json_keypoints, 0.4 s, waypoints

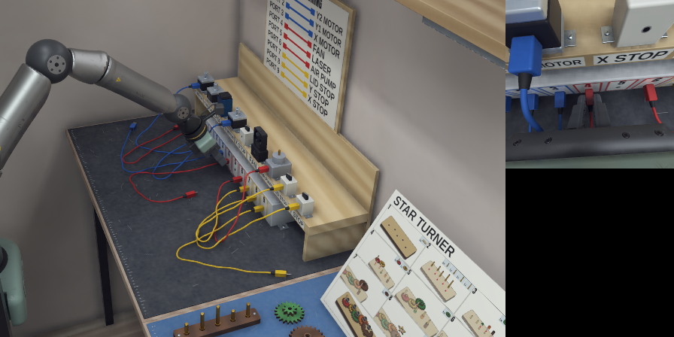R 245 -669 40, 5 -57 -82, -100 -8 0, 12. Camera -1267 -195 1025, 79 -30 -54, -33 -94 4
{"arm": {"points": [238.9, -600.8, 138.3, 260.8, -667.5, 39.7, 229.2, -670.1, 39.5]}}

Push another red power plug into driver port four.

{"arm": {"points": [238.2, -598.2, 138.8, 265.3, -664.9, 40.5, 222.8, -668.4, 40.3]}}
